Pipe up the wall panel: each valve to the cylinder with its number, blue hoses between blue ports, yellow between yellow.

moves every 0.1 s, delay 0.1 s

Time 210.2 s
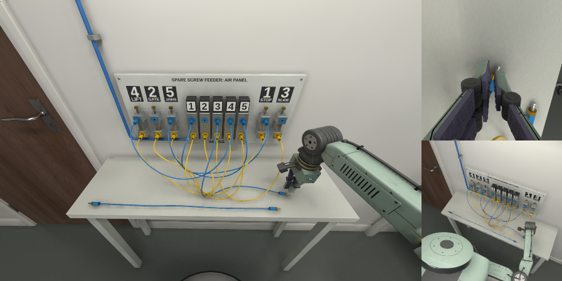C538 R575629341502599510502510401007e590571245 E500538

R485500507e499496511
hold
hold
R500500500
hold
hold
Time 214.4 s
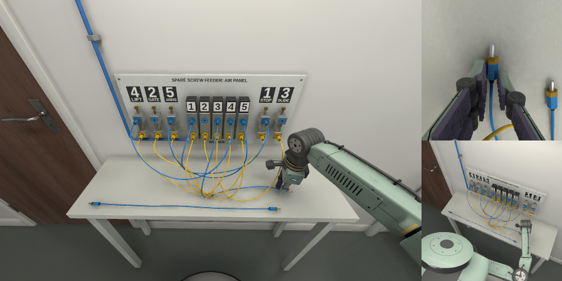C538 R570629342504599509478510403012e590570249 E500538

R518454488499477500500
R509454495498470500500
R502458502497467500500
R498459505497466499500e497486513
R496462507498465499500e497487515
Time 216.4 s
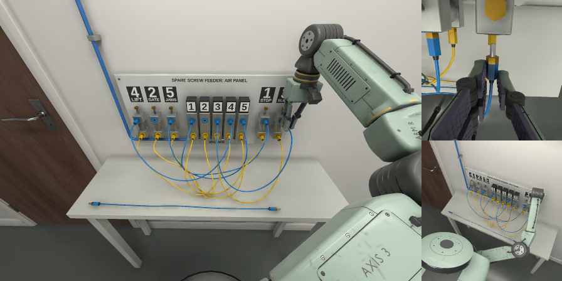C538 R567574367500600503600500502012e575548282 E500538

hold
hold
hold
R500502503
R501504506
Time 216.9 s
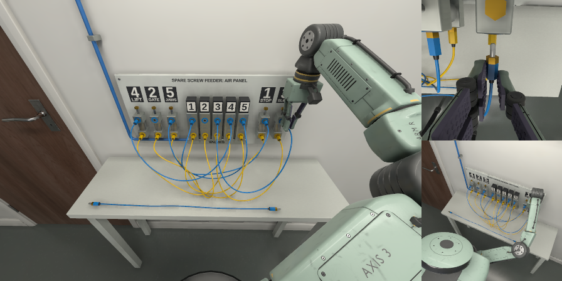C538 R567574367500600503600500502012e575548282 E500538

R500505508
R500504508
R500502510501499500500
R501501512502499500500
R501501515503499500500
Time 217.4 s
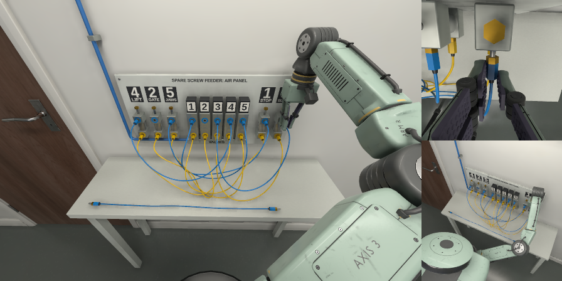C538 R567576371500600503600500503012e574549285 E500538

R501501517
R501501516
R501501514
R501501514505500499500
R501501512505500499500e500498499
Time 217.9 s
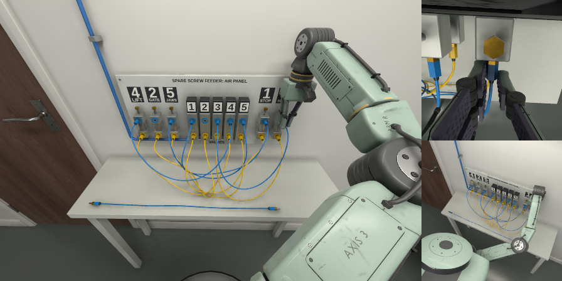C538 R568576374499600501600501504013e572550290 E500538

R500501504503501499500e502497494
R500500497501502499500e503496492
R500500496
hold
hold
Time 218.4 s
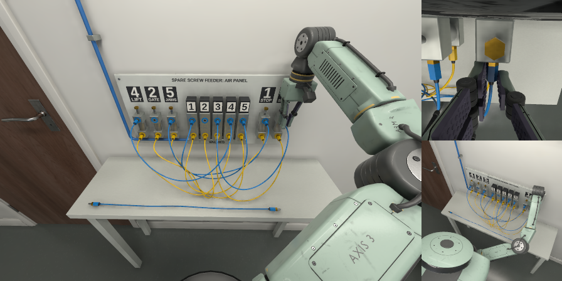C538 R567576373500600503600500502012e573548287 E500538

R500499497499500500511
hold
hold
hold
R500499498500501501500
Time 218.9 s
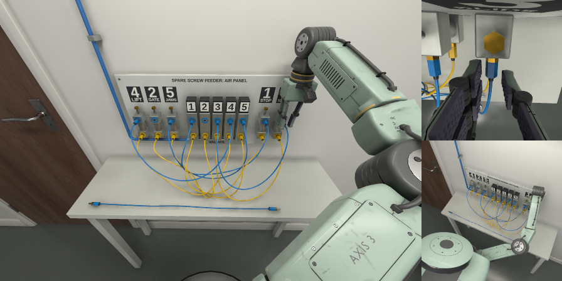C538 R567576372500600503600500502023e573548287 E500538

R499488490500504500500
R497479478500509500500
R493485461500519500500e511489466
R491500448500528500517e518493450
R491516446499533500500e519500445
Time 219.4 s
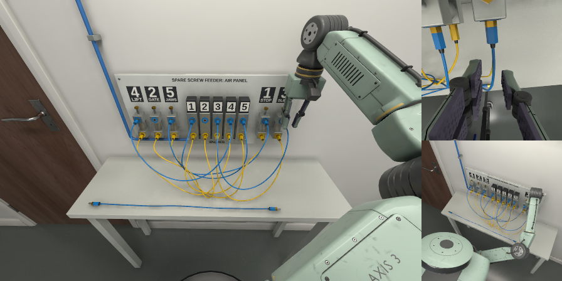C538 R566570361501600503599500483023e575545279 E500538

R492526451499535501500e515503450
R493533458499536501500e512505454
R493535461499536501500e508504459
R493538464500536501500e506505461
R493541468500535501500e504505464
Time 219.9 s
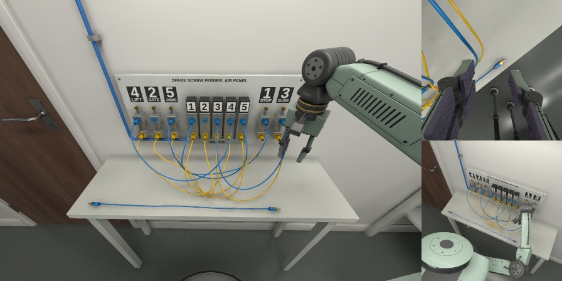C538 R562585338503600502570500429040e582546254 E500538

R492546473500535501500e502505470
R491550477499535501500e503509478
R491553484499533501500e509524489
R491555490500531501500e510528496
R493549496500523500500
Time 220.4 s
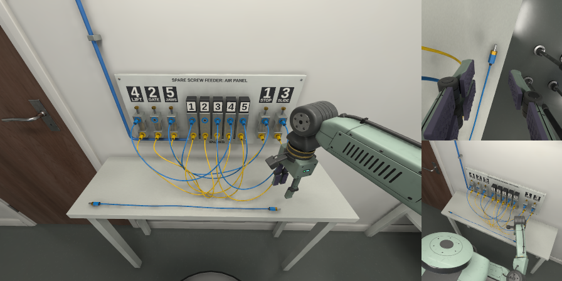C538 R557610326502600500516500401040e585551241 E500538

R497537499500514500500
R499522500500507500500
hold
hold
hold
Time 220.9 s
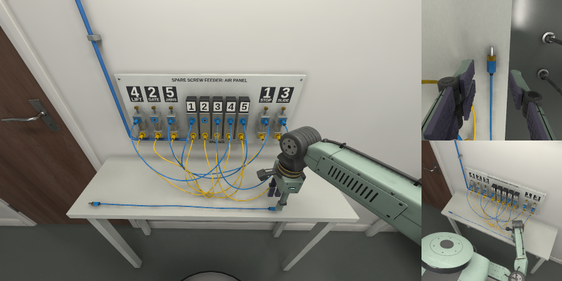C538 R556623325502600500498500400040e587558241 E500538

hold
R496509500500500500481
R492518500
R492524501
R495523501e502507505
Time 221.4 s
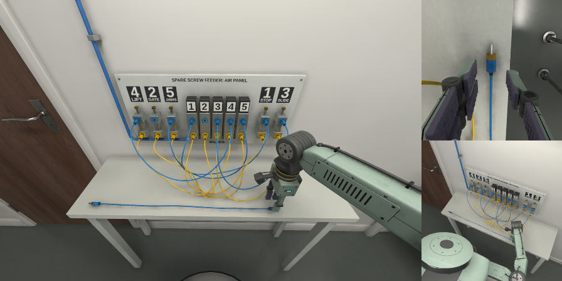C538 R554628325502600500498500400031e588560242 E500538

R497519500
R499513500
R500508500
R500505500
R500503500
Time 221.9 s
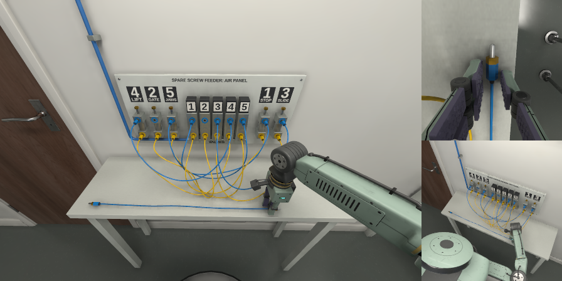C538 R553635326502600500498500400021e588563244 E500538

R500502500500500500479
hold
hold
R500502499
hold
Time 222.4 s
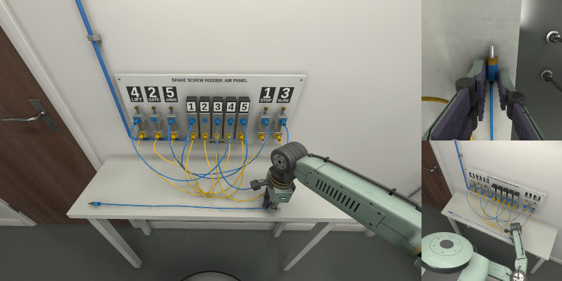C538 R553636326502600500498500400013e589564244 E500538

hold
hold
hold
hold
hold
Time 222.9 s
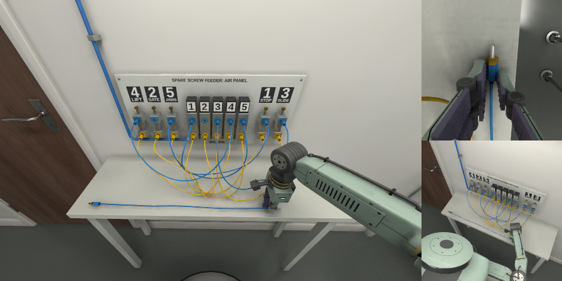C538 R553636326502600500498500400012e589564244 E500538

R498487498500498500500
R493472497500494500500
R483456498500486500500
R473449500499479500500e494477509
R465445505499473500500e493475519
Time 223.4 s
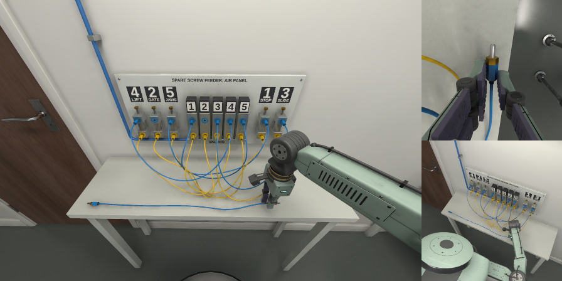C538 R548623325503600501511501401012e588560243 E500538

R461445510499469500500e492477528
R459447516500466500500
R459450519500465501500
R458452522499464501500
R458455525499465500500
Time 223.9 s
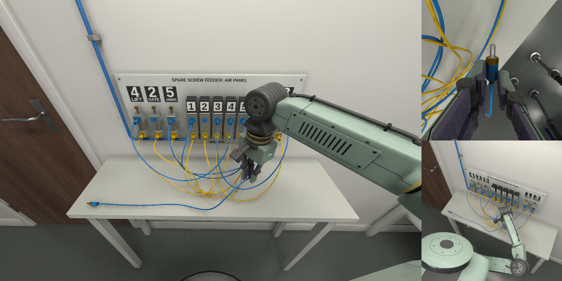C538 R529596332502600502563500422012e583549258 E500538

R457458529500465500500e477484552
R456461533501465500500
R455465538501466500500
R455472542500468500500
R460482545500473500500e463496550
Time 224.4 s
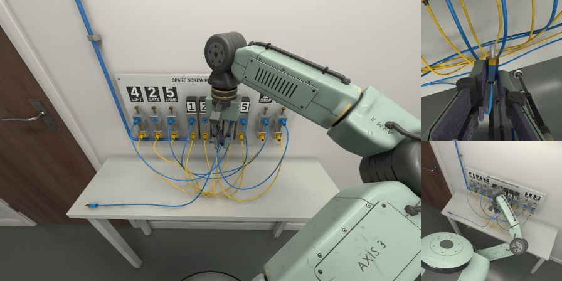C538 R506575348501600502596500473012e571543285 E500538

R468492545501478500500e466499541
R479501539501485501500e474503531
R489507531501491500500
R496507518
R499503506501499500500
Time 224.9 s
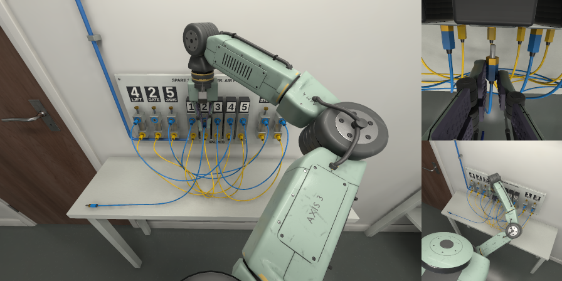C538 R494574367500600502600500503012e555543305 E500538

hold
R501500500
hold
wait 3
R500502503
R500504507500499500500
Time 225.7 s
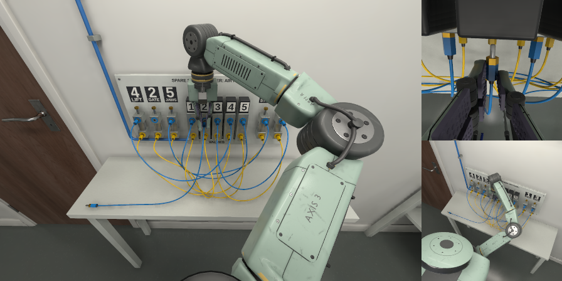C538 R494574367500600503600500503012e555544306 E500538

R500505508
R500504508
R501502510501500500500
R501501512502499500500
R501501515503499500500
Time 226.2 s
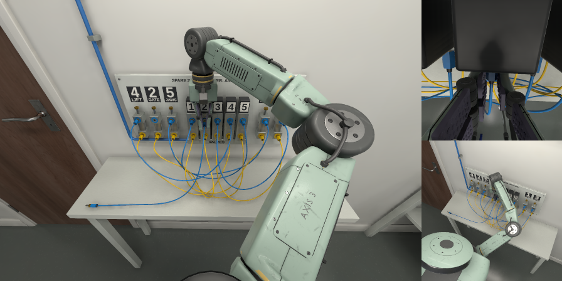C538 R494576371500600502600500504012e553545308 E500538

R500501517
R500501517504500500500
R500501516
hold
R501501512
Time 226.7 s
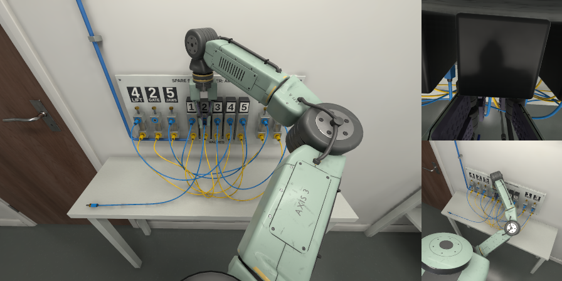C538 R494576375500600502600500506012e551546311 E500538

R501500504502501501500e502496496
R500500497501502501500
R500500496
R500499496500501500500
hold
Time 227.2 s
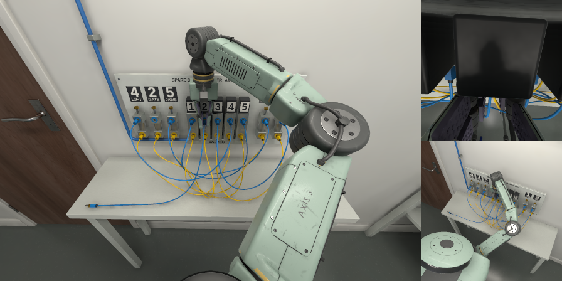C538 R494576374499600504600501504012e552545309 E500538

hold
R500499497499500499511
hold
hold
hold
hold
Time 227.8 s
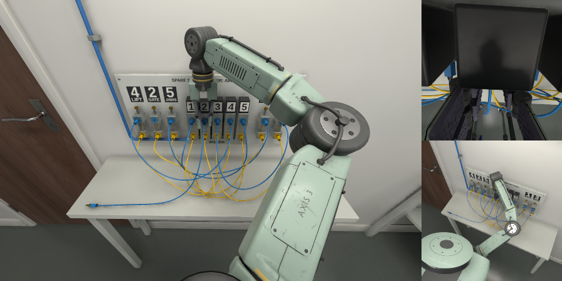C538 R494576373500600503600500504023e552544309 E500538

hold
R499493496500499500500
R496480489500497500500
R483475481500493500500
R465480474500488500500e488488502
R450494470500483500500e484492507
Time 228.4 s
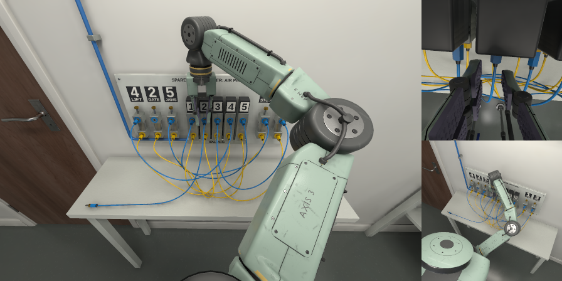C538 R491569369500600503600500508023e551542308 E500538

R444505469500480500500e481498512
R442513469499477500517e479504517
R442517470499476500500e476506519
R442520470499475501500e473508521
R444522472500475501500e470510521
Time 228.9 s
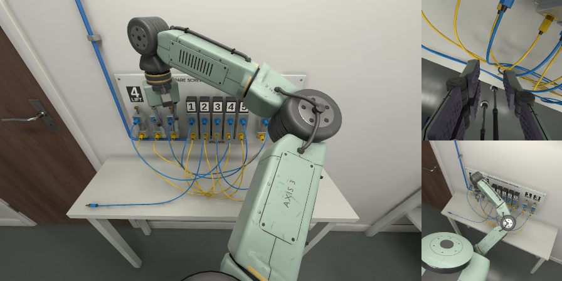C538 R463572353499600503590499543031e541541315 E500538

R444524473500473501500e466511521
R442526473500473500500e461512521
R444526475499474500500e458513520
R444528476499473501500e456514518
R444531479500473501500e454517516
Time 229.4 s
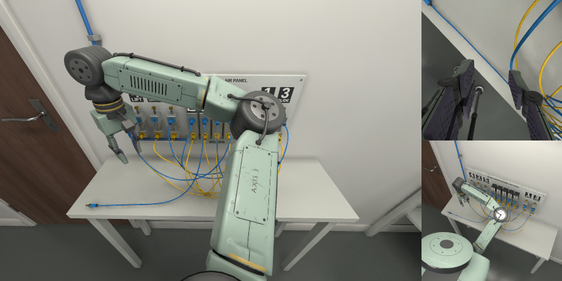C538 R435584339499600502561499579040e522546325 E500538

R445534482500475501500e453518513
R446537484500476501500e452521511
R448540488500478501500e453522508
R452543491500480501500e456525506
R457546494500482501500e460524503
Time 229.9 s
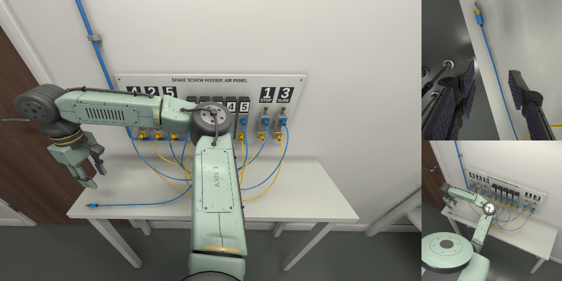C538 R406602330498600500520500598040e497556332 E500538

R468543497501486501500
R480538500501491501500
R491526501500496501500
R497513502
R499503501
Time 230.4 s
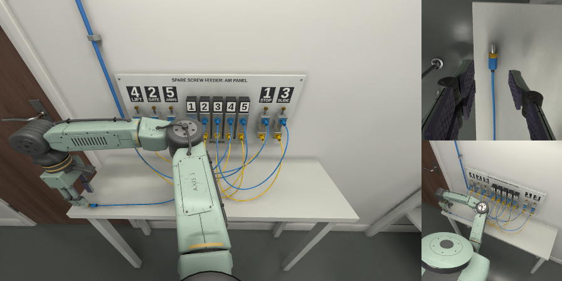C538 R392622328498600500498500600040e483567333 E500538

hold
hold
R505509501500501500481
R508518501
R508524501500501500500
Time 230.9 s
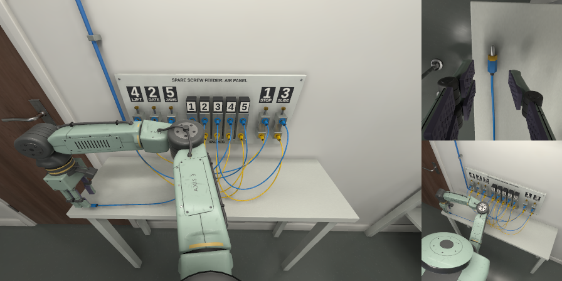C538 R393625328497600500499500600039e484568333 E500538

R505523500e506508502
R503519500
R501514500
R500509500
R500506500
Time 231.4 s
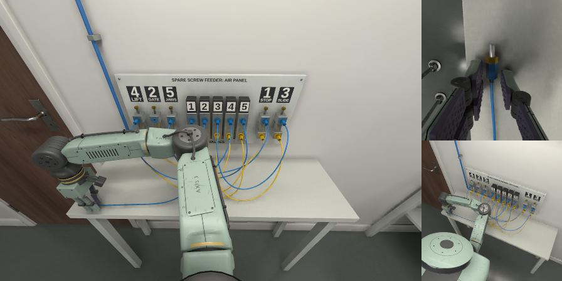C538 R394635328497600500500500600021e487572334 E500538

hold
R500502500500501500479
hold
hold
R500502501
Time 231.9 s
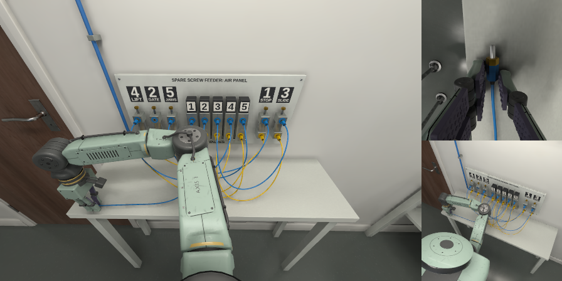C538 R394636328497600500500500600014e486573334 E500538

hold
hold
hold
hold
hold
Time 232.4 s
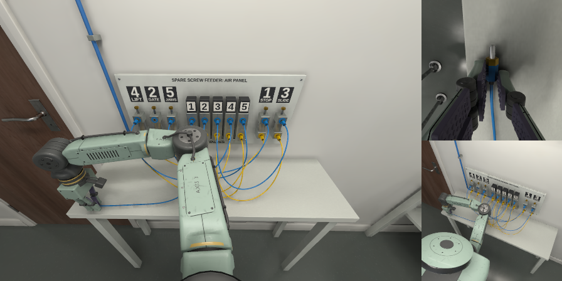C538 R394636328497600500501500600012e486573334 E500538

hold
R504489503500502500500
R509474504500506500500
R517458507500513500500e517476499
R523449509500520500500e522469497
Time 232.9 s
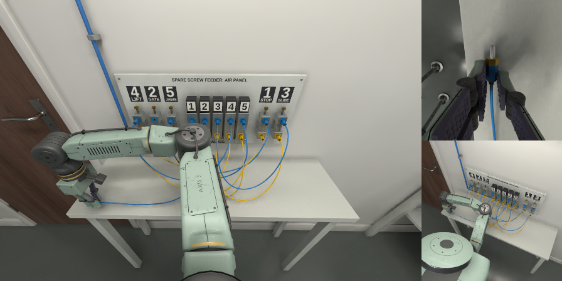C538 R397629329497600500506500600012e488571334 E500538

R529446512500526500500e527469496
R533446513500530499500e529470494
R535448514500533499500e529468491
R534451513500533499500e528469489
R535453514500533500500e528471488
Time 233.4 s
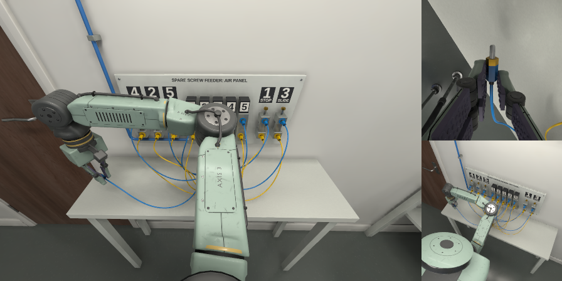C538 R413602335497600502554500584012e502555332 E500538

R536453516500534500500e528472486
R537457519499534500500e527475485
R539459524499534500500e525476484
R540465532500532499500e522480485
R540471539500531499500e518485487
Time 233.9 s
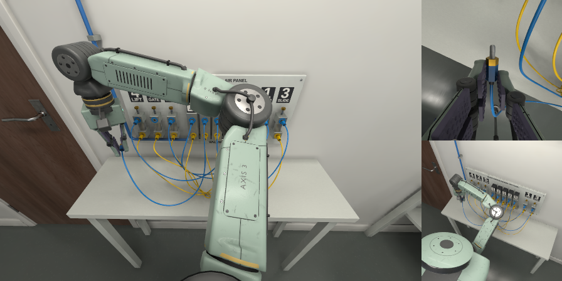C538 R432579345498600503592501539012e517542324 E500538

R534482544500526500500e511492492
R526493544501521500500e504498498
R516501537501514499500e498502502
R509506528501508499500e495504504
R503506516e496503503
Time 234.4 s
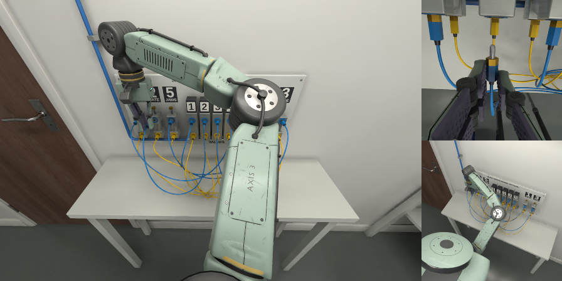C538 R446573366500600503600500501012e522538321 E500538

hold
hold
R500500499500500500500
R500500500
hold
